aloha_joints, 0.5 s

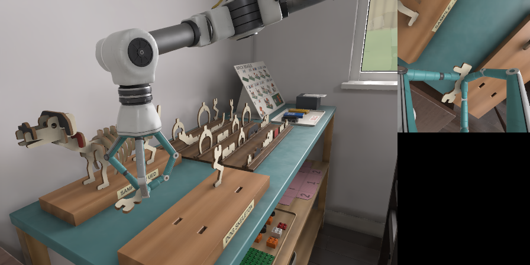R joints 75 18 -90 61 -100 78 63, 611 -17 55, 0 2 -100, -95 32 1, 7, tips 0 -17 166, 7 4 166, -4 4 167. Torso joints 455. Base. Camera 471 459 342, 6 -95 -29, -100 -4 -5
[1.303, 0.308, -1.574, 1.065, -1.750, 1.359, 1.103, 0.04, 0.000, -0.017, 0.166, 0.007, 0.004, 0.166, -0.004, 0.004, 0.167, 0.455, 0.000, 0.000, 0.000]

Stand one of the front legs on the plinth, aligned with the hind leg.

[1.335, 0.406, -1.599, 1.265, -1.743, 1.384, 0.764, 0.00, 0.000, -0.014, 0.165, 0.005, 0.003, 0.165, -0.002, 0.001, 0.164, 0.455, 0.000, 0.000, 0.000]
